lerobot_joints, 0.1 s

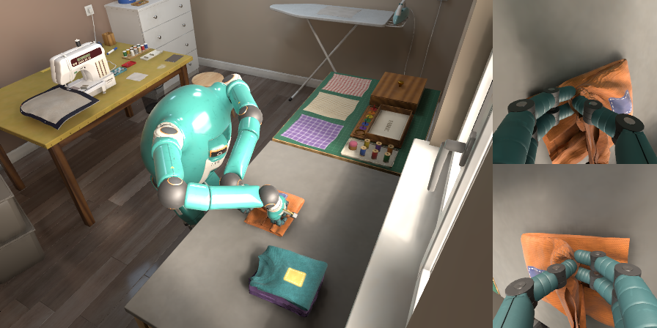R joints 107 75 -89 100 -60 53 -52, 524 -156 63, 0 50 -87, -4 -87 -50, 0, tips 0 -6 143, 12 7 145, -12 6 145. L joints 136 -13 -105 47 -61 99 156, 385 -160 63, 0 49 -87, 24 84 48, 0, tips 0 6 143, 12 -7 145, -12 -7 145. Torso joints 391. Base. Camera 920 -1004 1066, -42 66 -62, 86 51 -5
{"right_j1.pos": 106.5, "right_j2.pos": 75.0, "right_j3.pos": -88.7, "right_j4.pos": 99.8, "right_j5.pos": -59.6, "right_j6.pos": 53.4, "right_j7.pos": -51.9, "right_grip.pos": 0, "right_thumb_x.pos": 0.0, "right_thumb_y.pos": -6.0, "right_thumb_z.pos": 142.6, "right_index_x.pos": 11.5, "right_index_y.pos": 6.9, "right_index_z.pos": 145.4, "right_middle_x.pos": -11.5, "right_middle_y.pos": 5.8, "right_middle_z.pos": 144.9, "left_j1.pos": 136.3, "left_j2.pos": -12.6, "left_j3.pos": -104.6, "left_j4.pos": 46.5, "left_j5.pos": -61.5, "left_j6.pos": 99.4, "left_j7.pos": 155.6, "left_grip.pos": 0, "left_thumb_x.pos": 0.0, "left_thumb_y.pos": 5.6, "left_thumb_z.pos": 142.6, "left_index_x.pos": 11.5, "left_index_y.pos": -7.0, "left_index_z.pos": 145.1, "left_middle_x.pos": -11.5, "left_middle_y.pos": -7.0, "left_middle_z.pos": 145.4, "t1.pos": 390.8, "forward.pos": 0.0, "left.pos": 0.0, "turn_left.pos": 0.0}

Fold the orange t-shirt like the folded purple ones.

{"right_j1.pos": 106.6, "right_j2.pos": 75.0, "right_j3.pos": -88.7, "right_j4.pos": 99.9, "right_j5.pos": -59.6, "right_j6.pos": 53.4, "right_j7.pos": -51.9, "right_grip.pos": 0, "right_thumb_x.pos": 0.0, "right_thumb_y.pos": 8.9, "right_thumb_z.pos": 134.5, "right_index_x.pos": 11.5, "right_index_y.pos": -7.9, "right_index_z.pos": 138.3, "right_middle_x.pos": -11.5, "right_middle_y.pos": -6.7, "right_middle_z.pos": 138.8, "left_j1.pos": 136.2, "left_j2.pos": -12.7, "left_j3.pos": -104.6, "left_j4.pos": 46.1, "left_j5.pos": -61.3, "left_j6.pos": 99.6, "left_j7.pos": 155.8, "left_grip.pos": 0, "left_thumb_x.pos": 0.0, "left_thumb_y.pos": -9.6, "left_thumb_z.pos": 134.4, "left_index_x.pos": 11.5, "left_index_y.pos": 6.3, "left_index_z.pos": 138.9, "left_middle_x.pos": -11.5, "left_middle_y.pos": 7.6, "left_middle_z.pos": 138.4, "t1.pos": 390.8, "forward.pos": 0.0, "left.pos": -0.1, "turn_left.pos": 0.0}
